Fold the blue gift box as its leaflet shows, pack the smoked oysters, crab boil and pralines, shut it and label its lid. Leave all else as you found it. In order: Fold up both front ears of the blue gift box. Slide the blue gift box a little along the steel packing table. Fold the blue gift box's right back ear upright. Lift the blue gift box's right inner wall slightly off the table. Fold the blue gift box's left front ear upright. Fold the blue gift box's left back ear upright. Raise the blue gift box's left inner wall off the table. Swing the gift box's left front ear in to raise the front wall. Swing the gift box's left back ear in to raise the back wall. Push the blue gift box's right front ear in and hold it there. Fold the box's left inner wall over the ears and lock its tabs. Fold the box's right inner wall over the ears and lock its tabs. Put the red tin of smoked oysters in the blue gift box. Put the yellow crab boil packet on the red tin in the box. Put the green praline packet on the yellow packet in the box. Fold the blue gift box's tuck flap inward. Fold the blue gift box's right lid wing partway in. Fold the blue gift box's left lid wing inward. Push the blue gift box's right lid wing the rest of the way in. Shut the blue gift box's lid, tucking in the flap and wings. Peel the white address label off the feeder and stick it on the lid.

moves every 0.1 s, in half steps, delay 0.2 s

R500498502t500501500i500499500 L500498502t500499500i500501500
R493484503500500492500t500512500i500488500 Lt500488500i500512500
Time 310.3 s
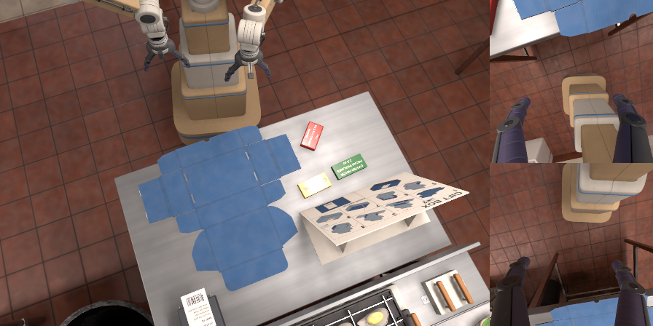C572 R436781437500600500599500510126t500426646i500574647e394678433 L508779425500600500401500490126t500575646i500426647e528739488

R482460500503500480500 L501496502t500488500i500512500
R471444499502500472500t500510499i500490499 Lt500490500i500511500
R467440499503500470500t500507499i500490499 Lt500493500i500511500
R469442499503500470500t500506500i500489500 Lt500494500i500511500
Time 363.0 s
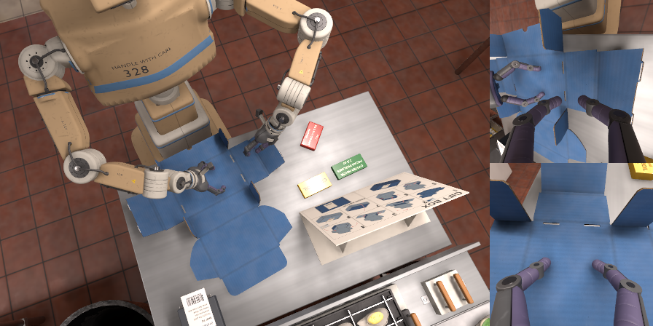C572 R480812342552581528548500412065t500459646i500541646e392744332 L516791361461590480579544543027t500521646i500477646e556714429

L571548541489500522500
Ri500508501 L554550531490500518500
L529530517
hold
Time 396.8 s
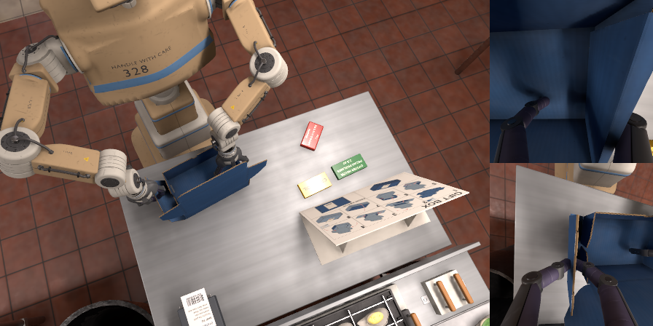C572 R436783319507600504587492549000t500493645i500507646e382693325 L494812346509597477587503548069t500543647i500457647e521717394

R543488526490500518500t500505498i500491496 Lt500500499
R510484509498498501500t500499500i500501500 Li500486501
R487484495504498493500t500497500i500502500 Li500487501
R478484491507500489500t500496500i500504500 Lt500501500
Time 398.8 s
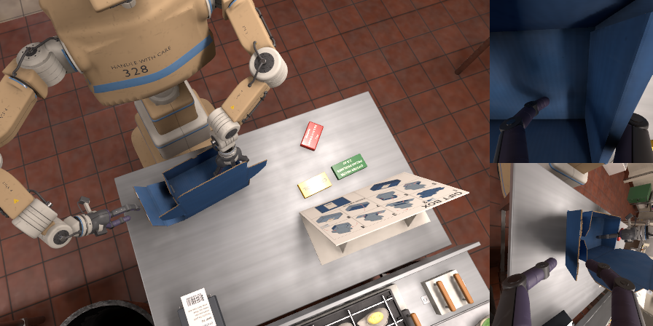C572 R415784303564568536559427534045t500469646i500530647e342712325 L494812346509597477587503549069t500543646i500457646e521717394

R494546490512500476500
R499520498
hold
hold
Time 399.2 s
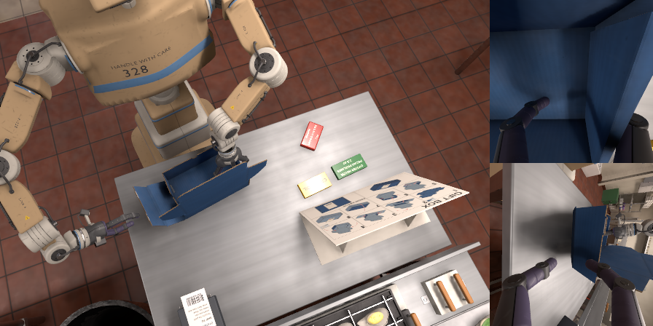C572 R414794301574553542546415526045t500469646i500530647e347724324 L494812346509597477587503548069t500544646i500457646e521717394

R529508517500502498500 Li500486502
R556520532503502497500
R571524541503500497500
R569518539501500496500
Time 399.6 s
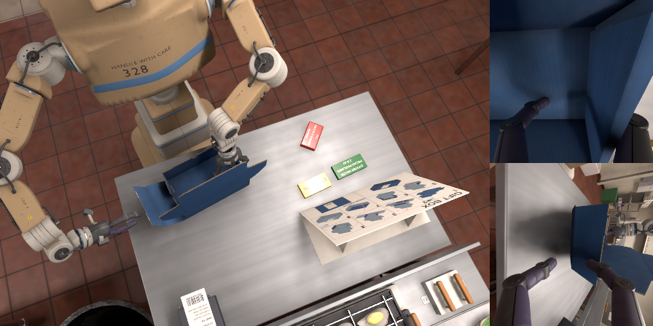C572 R419796304575552542545414525045t500469646i500530647e347726325 L494812346509597477587503549069t500544646i500457646e520717394

R565508538
R560498534
R552486531497500503500 Li500485502
R550476530496500509500e510480494
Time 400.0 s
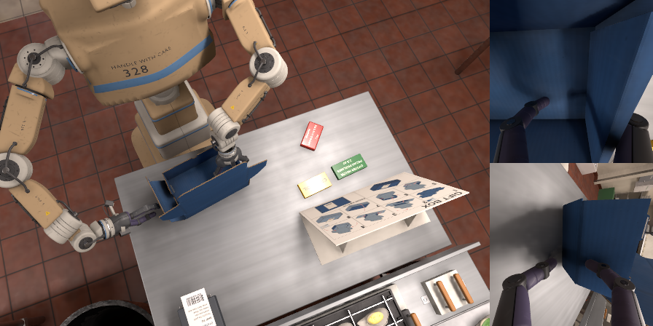C572 R433798311576550542544413525044t500469646i500530647e350731325 L494812346509597477587503548069t500544646i500457646e520717394

R550474530492500515500i500501500e514470491
R552476531489500520500
R549486530486500525500i500502500
R541496526483500531500
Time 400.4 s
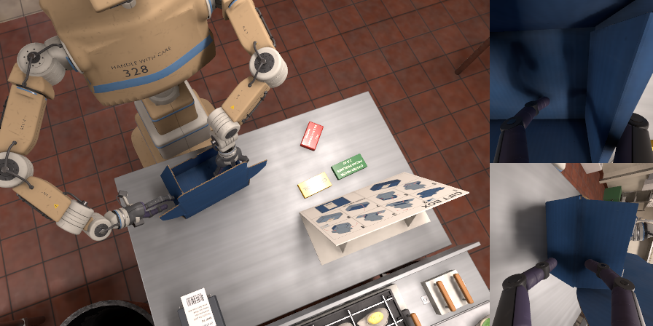C572 R444794318569561539553421530043t500469646i500529646e353726323 L494812346509597477587503549069t500544646i500457647e521717394

R528508519480500534500
R516518510479500536500t500504500i500496500
R510530509480500534500i500500501 Li500485501
R508540508479502530500t500504499i500493499
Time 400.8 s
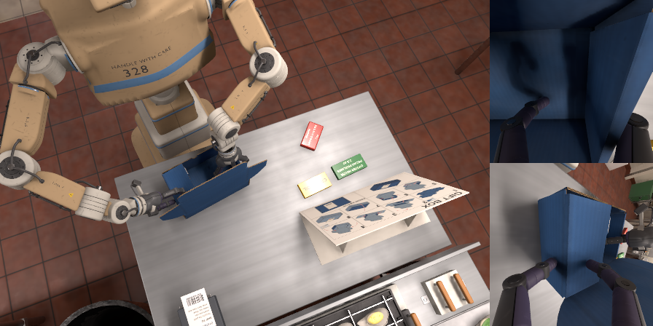C572 R449796320555578530568437538044t500470646i500531646e363720321 L494812346509597477587503548070t500544646i500457647e521717394

R504534507475504521500t500503499i500492498
R501522506469506511500
R497512505464508504500t500503500i500496500 Li500485501
R497508505465508502500t500505499i500496500 Li500485501
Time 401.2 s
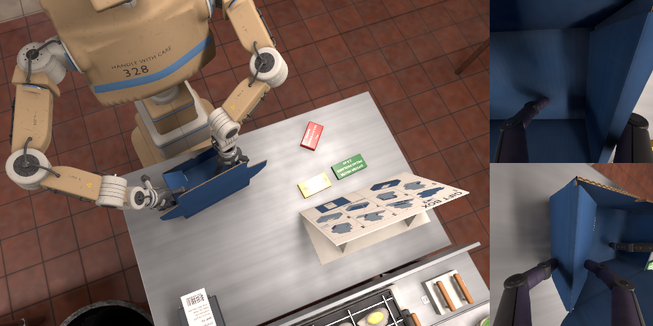C572 R449802321542590514577456546036t500472645i500525645e370718321 L494812346509597477587503548070t500544646i500457646e521717394

R495506505465508502500i500496500e510492500
R495508505465508502500t500505499i500494499
R495508505465508502500t500505500i500493499
R495508505465508502500t500506500i500492499
